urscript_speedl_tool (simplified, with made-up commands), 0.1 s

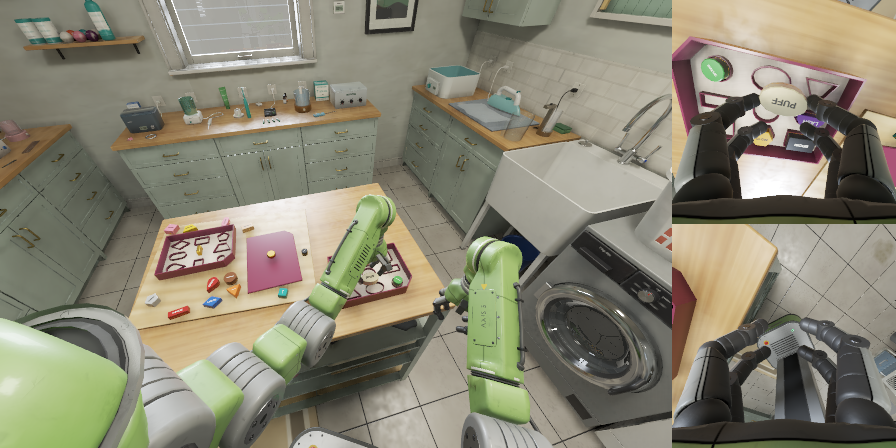R 299 654 298, 0 100 0, 75 0 -66, 34, tips 18 -25 147, 18 25 147, -18 24 146, -18 -25 146. L 82 656 445, -2 100 0, -90 -2 -43, 50, tips 19 32 147, 18 -34 147, -18 -28 146, -18 28 147. Base. Head 15 45. Camera 740, -2 71 71, 100 2 0

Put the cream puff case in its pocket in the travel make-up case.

right: speedl(in_tool([0.000, 0.000, 0.000, 0.00, 0.00, 0.00]), a=5)
right: rq_move(185)
right: set_thumb([0.000, 0.000, 0.000])
right: set_index([0.000, 0.000, 0.000])
right: set_middle([0.000, 0.000, 0.000])
right: set_ring([0.000, 0.000, 0.000])
left: speedl(in_tool([0.016, -0.040, 0.001, 0.00, 0.00, 0.00]), a=5)
left: rq_move(185)
left: set_thumb([0.000, 0.000, 0.000])
left: set_index([0.000, 0.000, 0.000])
left: set_middle([0.000, 0.000, 0.000])
left: set_ring([0.000, 0.000, 0.000])
set_base([0.000, 0.000, 0.00])
set_head([0.00, 0.00])
